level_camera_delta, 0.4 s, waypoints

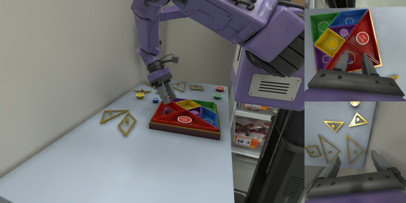R -8 154 1037, 0 100 0, -100 0 10, 94. L 74 265 634, 43 86 -27, -58 3 -81, 41. Base. Camera 355, 1 40 92, 100 -1 0

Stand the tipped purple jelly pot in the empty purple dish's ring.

R499499500500500500500 L485510523489459485500 B500500500
